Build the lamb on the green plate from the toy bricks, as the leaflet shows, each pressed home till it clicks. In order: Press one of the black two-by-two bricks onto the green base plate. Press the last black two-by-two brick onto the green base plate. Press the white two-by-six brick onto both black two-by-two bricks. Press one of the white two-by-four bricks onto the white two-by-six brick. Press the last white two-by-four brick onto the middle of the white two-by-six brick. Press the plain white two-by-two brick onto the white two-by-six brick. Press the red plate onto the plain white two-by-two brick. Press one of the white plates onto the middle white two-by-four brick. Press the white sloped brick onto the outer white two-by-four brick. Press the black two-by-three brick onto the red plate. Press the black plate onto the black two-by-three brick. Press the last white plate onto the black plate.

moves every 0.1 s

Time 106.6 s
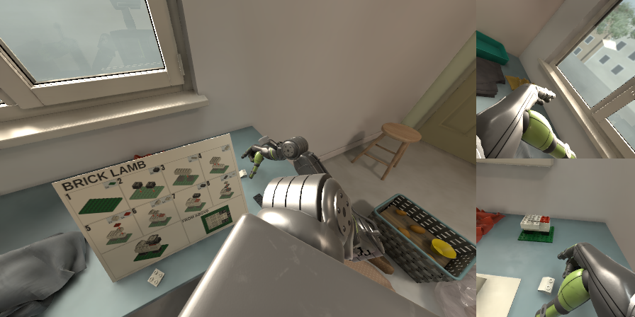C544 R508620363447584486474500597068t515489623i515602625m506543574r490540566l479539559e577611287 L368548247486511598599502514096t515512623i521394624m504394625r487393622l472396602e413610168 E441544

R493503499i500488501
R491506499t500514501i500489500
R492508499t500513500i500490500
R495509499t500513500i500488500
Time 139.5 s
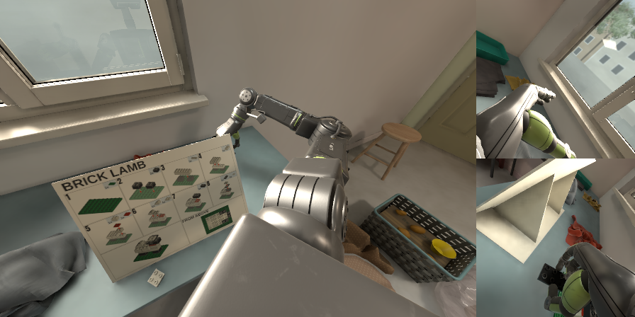C544 R489609373500600500414500449016t517525607i517567608m506545563r490543556l478542550e565570343 L368548247486512598599502514096t515512623i521394624m504394625r487393622l472396602e413610168 E441544

Re497511499
Re494520498
Re492524497
Re490524497
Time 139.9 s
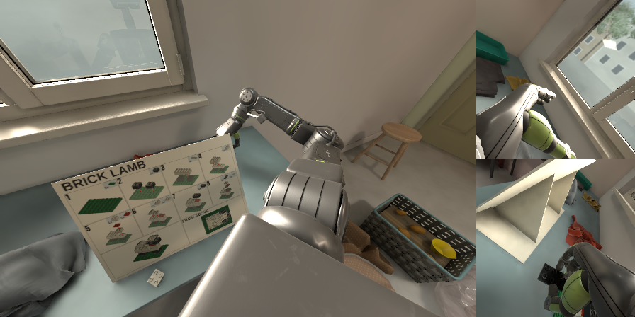C544 R489609373499600500414499449016t517525607i517567608m506545563r490543556l478542550e563577342 L368548247486512598599502514096t515512623i521394624m504394625r487393622l472396602e413610168 E441544

Re488524497
Re485525497
R499499499e486521498
Re492511499
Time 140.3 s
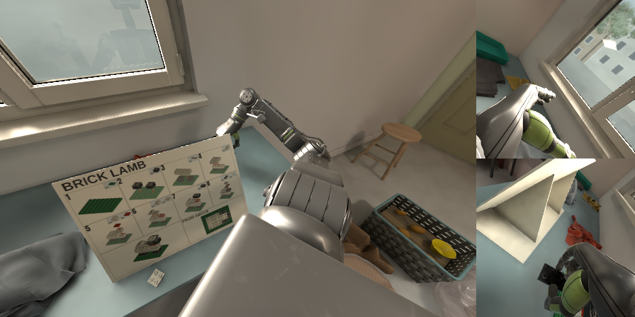C544 R489609373499600500414499449016t517525607i517567608m506545563r490543556l478542550e557587341 L368548247486512598599502514096t515512623i521394624m504394625r487393622l472396602e413610168 E441544

hold
hold
hold
R495498506500500499500
R489497515500499499500
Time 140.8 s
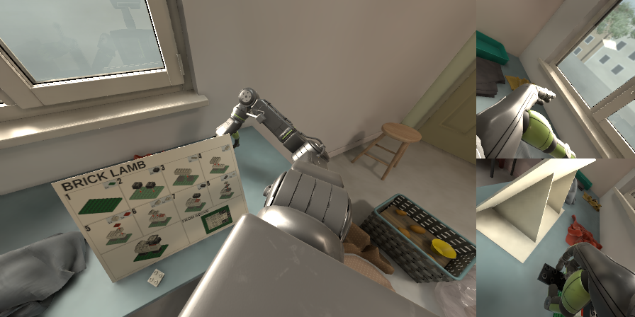C544 R488609375500600500414500449016t517525607i517567608m506545563r490543556l478542550e556587342 L368548247486511598599502514096t515512623i521394624m504394625r487393622l472396602e413610168 E441544

R484495523499498498500
R482495528499498498500
R482496531499499498500e467483518
R482497530499499498500e460489515
